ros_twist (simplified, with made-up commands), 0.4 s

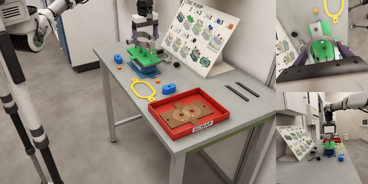R 697 -206 168, 0 0 -100, -94 34 1, 92. Camera -76 -941 633, 56 58 -58, 70 -71 -3

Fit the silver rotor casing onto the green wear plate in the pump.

twist: {linear: {x: -0.001, y: 0.000, z: -0.024}, angular: {x: 0.00, y: 0.00, z: 0.00}}
gripper: {position: 0.082}
